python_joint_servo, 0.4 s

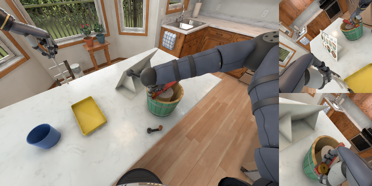R joints 107 23 -115 111 66 -85 122, 520 -92 225, -1 0 -100, 86 -51 0, 35, tips 14 21 124, 24 70 125, 7 72 126, -10 40 58, -22 41 53. L joints 98 57 -69 63 107 -90 -41, 595 392 428, 0 0 -100, -60 80 0, 0, tips 18 -38 124, 25 -50 126, 6 -55 125, -10 -43 56, -22 -42 51. Torso joints 874. Base. Head -2 48. Camera 129 -2 664, 67 -2 -74, -4 -100 0
right.servo_j([1.869, 0.394, -2.014, 1.942, 1.144, -1.491, 2.127])
right.gripper.move(0.035)
right.move_thumb(0.014, 0.021, 0.124)
right.move_index(0.024, 0.070, 0.125)
right.move_middle(0.007, 0.072, 0.126)
right.move_ring(-0.010, 0.040, 0.058)
right.move_little(-0.022, 0.041, 0.053)
left.servo_j([1.703, 0.990, -1.200, 1.108, 1.872, -1.562, -0.718])
left.gripper.move(0.000)
left.move_thumb(0.018, -0.038, 0.124)
left.move_index(0.025, -0.050, 0.126)
left.move_middle(0.006, -0.055, 0.125)
left.move_ring(-0.010, -0.043, 0.056)
left.move_little(-0.022, -0.042, 0.051)
torso.move(0.874)
base.move(0.000, 0.000, 0.000)
head.move(-0.037, 0.837)

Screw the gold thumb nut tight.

right.servo_j([1.922, 0.648, -2.107, 2.044, 1.004, -0.891, 1.334])
right.move_thumb(0.015, 0.022, 0.124)
right.move_index(0.024, 0.071, 0.125)
right.move_ring(-0.010, 0.040, 0.064)
right.move_little(-0.021, 0.039, 0.058)
left.servo_j([1.701, 0.992, -1.200, 1.111, 1.872, -1.560, -0.718])
left.move_thumb(0.019, -0.049, 0.121)
left.move_index(0.023, -0.045, 0.123)
left.move_middle(0.005, -0.045, 0.120)
left.move_ring(-0.011, -0.042, 0.056)
left.move_little(-0.022, -0.042, 0.050)
torso.move(0.875)
